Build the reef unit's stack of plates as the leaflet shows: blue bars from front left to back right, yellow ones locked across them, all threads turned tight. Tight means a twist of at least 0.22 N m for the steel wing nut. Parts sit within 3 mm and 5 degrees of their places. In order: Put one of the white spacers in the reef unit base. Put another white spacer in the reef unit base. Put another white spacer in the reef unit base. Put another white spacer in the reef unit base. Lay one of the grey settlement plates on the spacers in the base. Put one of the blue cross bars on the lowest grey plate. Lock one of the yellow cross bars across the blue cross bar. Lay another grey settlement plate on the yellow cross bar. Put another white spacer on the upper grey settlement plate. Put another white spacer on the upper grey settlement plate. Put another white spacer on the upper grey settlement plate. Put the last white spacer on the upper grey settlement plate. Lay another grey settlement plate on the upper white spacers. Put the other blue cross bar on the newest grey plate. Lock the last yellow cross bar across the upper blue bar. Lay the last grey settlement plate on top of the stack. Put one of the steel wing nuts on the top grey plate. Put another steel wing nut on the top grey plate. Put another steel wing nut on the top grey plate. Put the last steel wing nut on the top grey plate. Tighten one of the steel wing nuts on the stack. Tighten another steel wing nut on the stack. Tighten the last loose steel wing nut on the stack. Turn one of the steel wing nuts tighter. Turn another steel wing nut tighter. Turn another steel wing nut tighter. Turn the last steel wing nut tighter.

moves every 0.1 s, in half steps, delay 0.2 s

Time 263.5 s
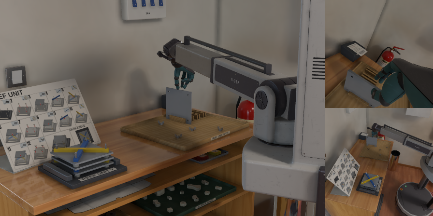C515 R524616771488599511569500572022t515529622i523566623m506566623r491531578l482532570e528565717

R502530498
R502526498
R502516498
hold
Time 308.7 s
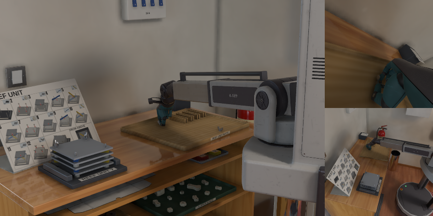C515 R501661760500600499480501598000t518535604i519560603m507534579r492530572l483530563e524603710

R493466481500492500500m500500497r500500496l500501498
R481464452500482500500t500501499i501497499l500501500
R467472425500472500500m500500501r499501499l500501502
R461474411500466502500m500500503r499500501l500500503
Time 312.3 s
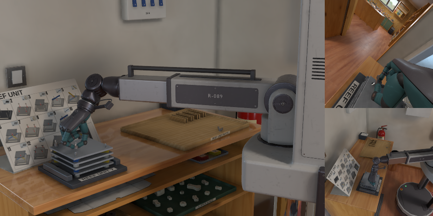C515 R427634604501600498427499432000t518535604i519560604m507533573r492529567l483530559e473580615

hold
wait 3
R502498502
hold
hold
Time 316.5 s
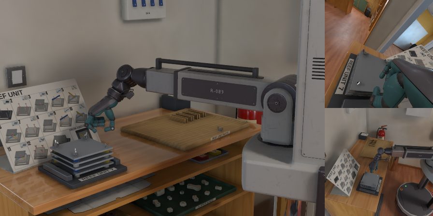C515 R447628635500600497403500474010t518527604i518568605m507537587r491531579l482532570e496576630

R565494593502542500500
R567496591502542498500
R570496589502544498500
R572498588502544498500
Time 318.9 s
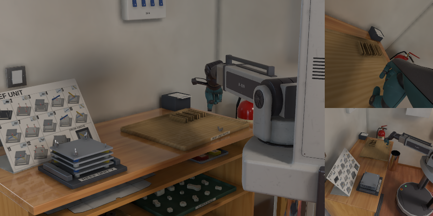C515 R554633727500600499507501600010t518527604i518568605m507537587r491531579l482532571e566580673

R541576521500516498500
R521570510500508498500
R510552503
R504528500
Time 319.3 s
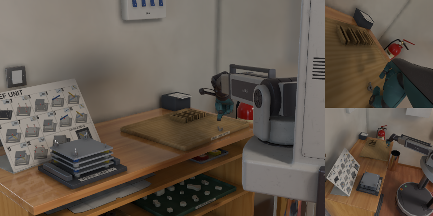C515 R568648734500600499527501596010t518527604i518568605m507537587r491531579l482532571e572591680

hold
R502500498
hold
hold
hold
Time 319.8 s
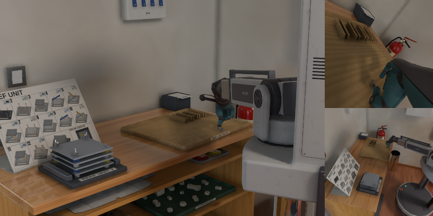C515 R568653734501600499528501596010t518527604i518568605m507537587r491531579l482532571e572597681

R502502498
R502502496
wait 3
R502518500502500500500
R504534498502498500500
R502536498
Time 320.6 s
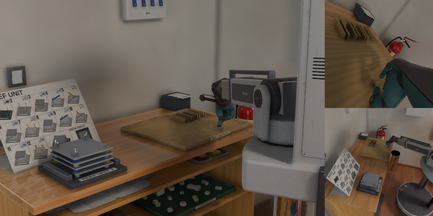C515 R568653734501600499528501596010t518527604i518568605m507537587r491531579l482532571e572597680

R502530498
R502518500
hold
hold
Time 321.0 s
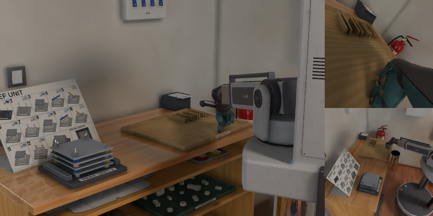C515 R568659734501600500527500596010t518527604i518568605m507537587r491531579l482532571e572603680

hold
Ri500502502m499500501
hold
Ri499502502
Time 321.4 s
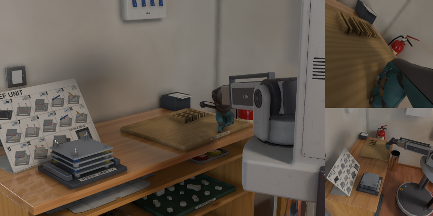C515 R568660734501600500527500596010t518527604i518567604m507536586r491531579l482532571e572603680

hold
hold
Rt500504500i500498501
Rt500505500i501496501
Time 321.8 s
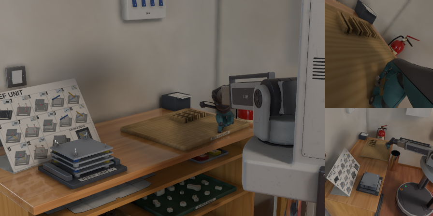C515 R568660734501600500527500596009t518527604i518567604m506536587r491531579l482532571e572603680

Ri501496500
Rt500503500i501496500
Ri500496500
Rt500502500i500496500
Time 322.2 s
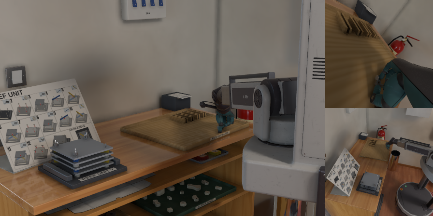C515 R568660734501600500527499596004t518532604i519565604m506536587r491531579l482532571e572603680

Rt500502500i500496500
Rt500503500i500496500
Rt500500499i500499500m501500499r500500499l501500500
Rt500502498i500497499m501498496r500499496l501499497
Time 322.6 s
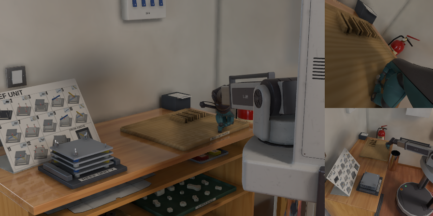C515 R568660734501600500527500596000t518534604i519560604m506536587r491531579l482532571e572603680

Rl502499496
Rt501504499i501496499m500498496r500499496
Rm500498496r500499496l502499496
Rm500498496r500499496l501499496
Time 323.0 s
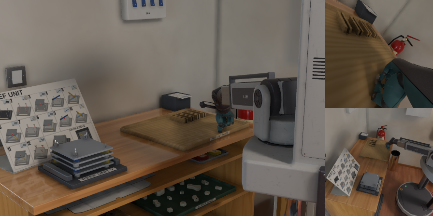C515 R568660734501600500527500596000t518534603i519559603m507535584r491531576l482532568e572603680

Rt500503498m500499496r500499496l501499496
R498492496500498500500i500496498m500499496r500499496l501500497
R491474491500494500500m500499496r500499496l501500498
R470464478500484500500i500496498m500499496r500499496l500501498
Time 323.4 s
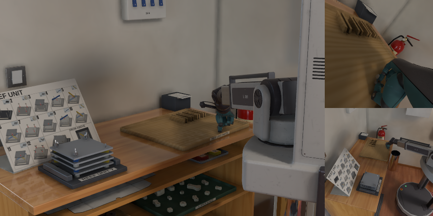C515 R568660734501600500527500596000t518535604i519559604m507533580r492530572l483530563e572603680

R443468460500470500500t499501499i500497499m500501498r500500497l500501500
R426472446500460500500m500501500r500501498l500501502
R422474442500456500500m500501502r500501500
R418474442500454500500i501497498l500500503
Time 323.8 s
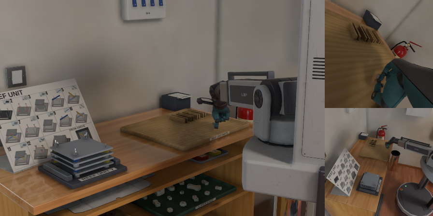C515 R563655730501600500518500598000t518535604i519559604m507532575r492529569l483531560e569598675

R416474442500454500500i501496498
R416474442500456502500i501496497l501500501
R418476442500456502500t500502498i501495497m500500499r500500497l501500500
R418478440500454502500m500500498l501500499
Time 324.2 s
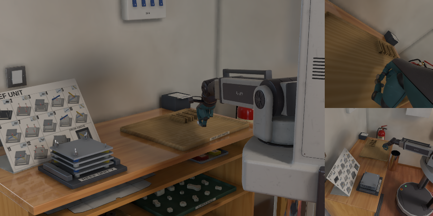C515 R543648717502600501481499598000t518535604i519560604m507533577r492530570l483531562e562593664

R418478438500454502500m500500497r500500496l501500498
R421478436500454502500
R423480434500454502500m500500498r500500497
R423480432500454502500
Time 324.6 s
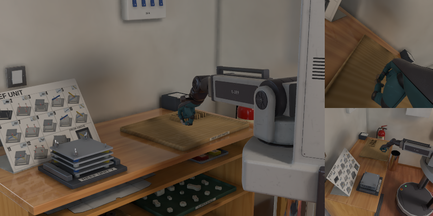C515 R524643704502600502449499586000t518535604i519559604m507533575r492530568l483531560e555588656

R423482432500454502500
R423482430500454500500
R425484428498454500500
R427486426498454502500
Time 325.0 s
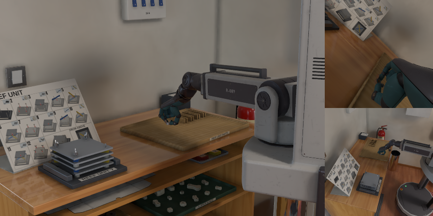C515 R509639691501600503426499567000t518535604i519559604m507533573r492529567l483531559e547585649

R427488424500454502500
R430488423500454502500
R432490423498454502500
R432490421498454502500
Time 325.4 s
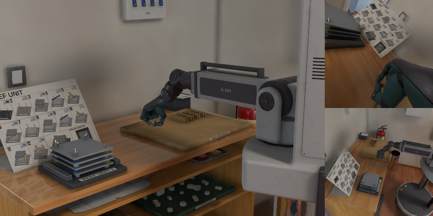C515 R490635673501600504406499534000t518535604i519559604m507533573r492529567l483531559e536582643

R434492419500456502500
R436492419500456502500
R436494419500454502500
R434494417498454502500
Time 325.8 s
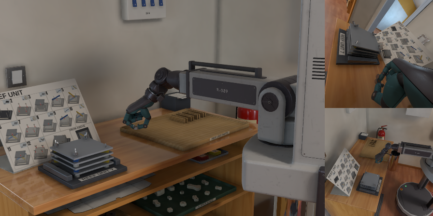C515 R475633656499600504400499501000t518535604i519559604m507533573r492529567l483531559e525580637

R434494417498456500500
R438496421500458500500
R442498423500458502500
R456508441498468502500
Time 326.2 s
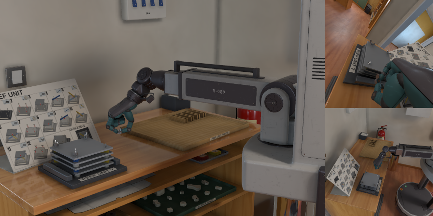C515 R460631638498600504405499467000t518535604i519559604m507533573r492529567l483531559e510579631

R474524468498482500500
R489524487498492500500
R498512496t499501499i500497498m500500501
Rm500500503r499500500l500500503
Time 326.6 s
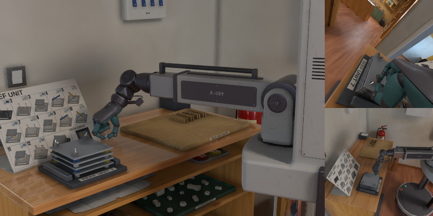C515 R450633626497600503416499446000t518535604i519559604m507533573r492529567l483531559e499580627

Rr499500501
Rt500500499m500500503r499500502l500500504
hold
hold
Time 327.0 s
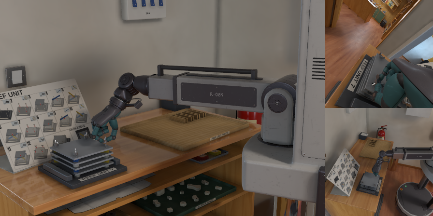C515 R449635625497600503416499445000t517535604i519560604m507533575r492529568l483531560e498582626

R502500502
hold
hold
hold
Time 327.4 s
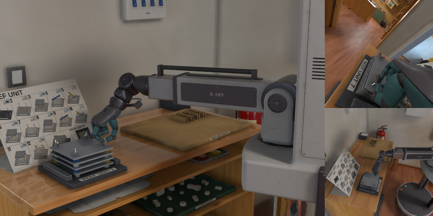C515 R449635625497600503416499446000t518535604i519559604m507533577r492529570l482531562e498582627

R506500502500500504500
R506502502
R504506500
R502508500500500502500
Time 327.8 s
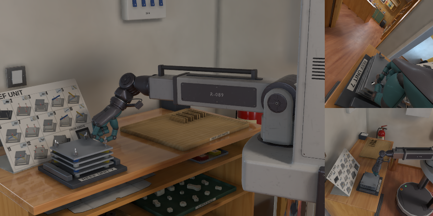C515 R449635625496600503416498446000t518535604i519559604m507533577r492529570l482531562e498582627

R502510500
R504510500
R504510500
R502508500
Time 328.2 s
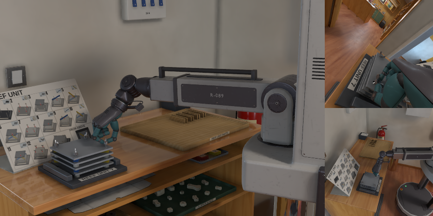C515 R450637626494600503416497446000t518535604i519559604m507533577r492529570l482531562e499583627

hold
hold
hold
R502502500t500501500i500498499r500500499
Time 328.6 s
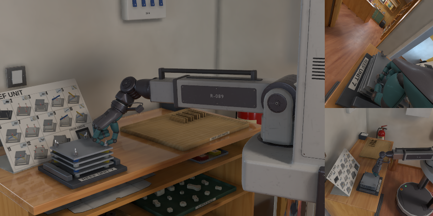C515 R450638626494600503416497446000t518535604i519559604m507533577r492529570l482531562e499585627

Rt500499500i500499500r500500501l500500501
Ri500501500r499500500l500500499
R504498500r500500499l500500499
R504496500t500499500i500501500r500500499l501500500
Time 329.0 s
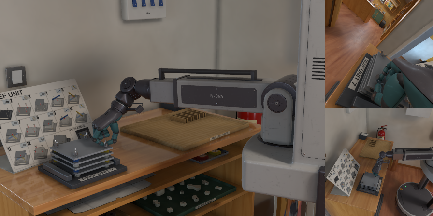C515 R450638626494600503416497446000t518534604i519560604m507533577r492529571l482531563e499585627

R502494500t500498500i500501500l500500501
R502486500t500495500i499505500r500500501
R502474500t500494502i499507501m500501503r500501503l500501502
R502460500t500496500m499502507l501501502
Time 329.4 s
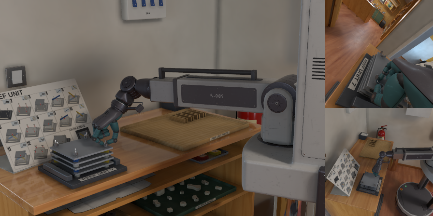C515 R450637626494600503416497446000t518532604i519562604m507533577r492529570l482530562e499584627

R502452500t500498500m499502507r500501503l501501502
R504460500r500501504l500501505
R502472500m500501503r500501504l500501505
R502486500m500501503l500500504
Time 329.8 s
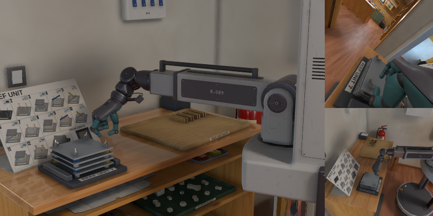C515 R450628625494600503416497446009t518527604i518568605m506535583r492531574l482531564e499577627

Rr500500502l500501503
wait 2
Rt504502501i499503502m500501501l500500501
Rt525514503i498520507m499507513r499503505l500500502
Rt543532496i500541506m497548536r496522529l497505514
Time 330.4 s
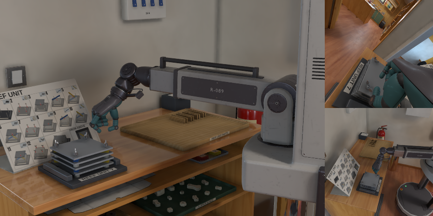C515 R450625626494600503416497446010t518527604i518569605m506536587r492531578l482533570e499574627

Rt543549483i507557492m497586527r492569538l487535531
Rt522556471i507548484m499596499r492596514l480568522
Rt497548471i508526486r495585486l482575499
Rt489529481i505510492m501528483l488550485
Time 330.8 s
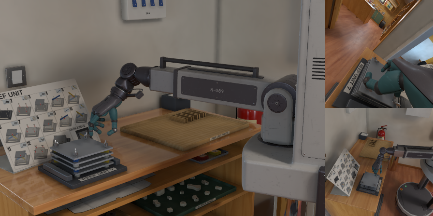C515 R450625626494600503416497446024t560555603i518609612m504579622r488555609l479541587e499574627

Rt494510492i502499501m501506495
Rt498495504i495479516m500485511r500497503l499503497
Rt494479512i492450525m499439518r502460522l502483511
Rt482465513i493427519m501410498r506415511l509449514
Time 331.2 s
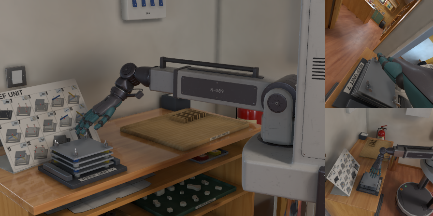C515 R450625625494600503416497446023t560602574i526635598m504643604r482639596l460614587e499574627

Rt470457503i498434505m502417472r508407482l516430496
Rt470464494i501462497m502453466r506434462l517438473
Rt481478494i501487497m500485483l517469474
Rt490489496i500498499m501495492l508492485
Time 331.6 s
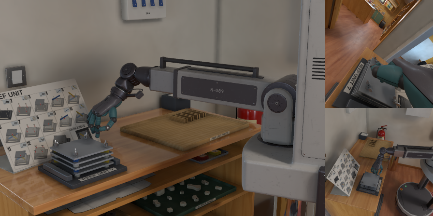C515 R450626626494600503416497446000t547576587i517575623m505568617r487577617l464580602e499574627

Ri500497499m500497496r501498494l502497494
Rt498499498l503499498
Rm500499498r500500498l501499498
Rl501499498
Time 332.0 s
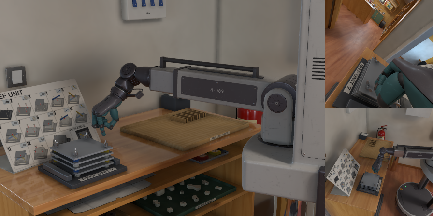C515 R450625626494600503416497446000t523546581i518551620m506537589r491531580l480534574e499574627

hold
Rl500499498
Rl500499498
Rl500499498
Rl501499498
Rl501499498
Rl501499498
Rl500499498
Rl500499498
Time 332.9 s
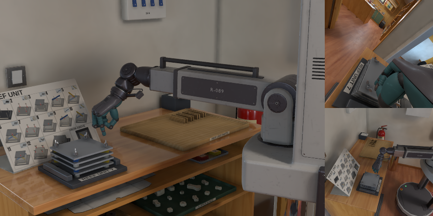C515 R450625626494600503416497446000t522546580i518550619m506537587r491531578l481530568e499574627

Rl500499498
R502500502496502504500l501499498
R500502504487506509500l501500498
R495506508477512514500
R493512510470518520500l500500499
R495514508470518520500
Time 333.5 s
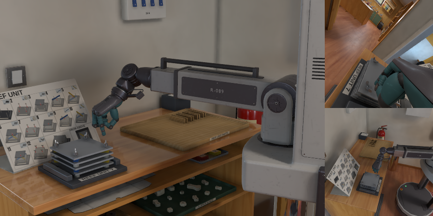C515 R449625626492600500416494447000t522546580i518550619m506537587r491531578l482529565e501576628

R500516506479514516500
R500512504487508509500
R502506502494504504500
hold
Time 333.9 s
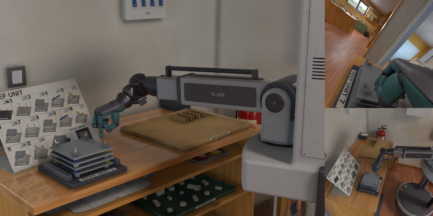C515 R447628627478596482412473461000t522546580i518550619m506537587r491531578l482529564e506585633

hold
hold
R500512500
R500522500
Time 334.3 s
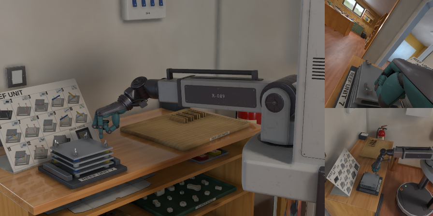C515 R447629627475594479412469464000t522546580i518550619m506537587r491531578l482529564e507586634

R502524500
R506518500
R511512509
R519506517
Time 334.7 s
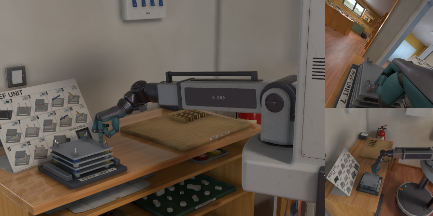C515 R447633627475594479412469464000t522546580i518550619m506537587r491531578l482529564e506589634

R527502514
R532500504
R531500490
R526500480i500497499
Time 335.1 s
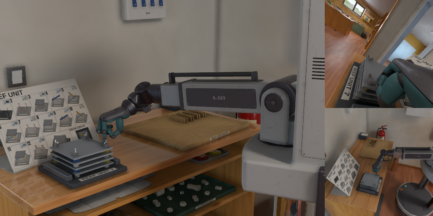C515 R451634629475594479412469464000t522546580i517553620m506537587r491531578l482529564e509591635

R516500471
R503502466
R488502469
R478500476
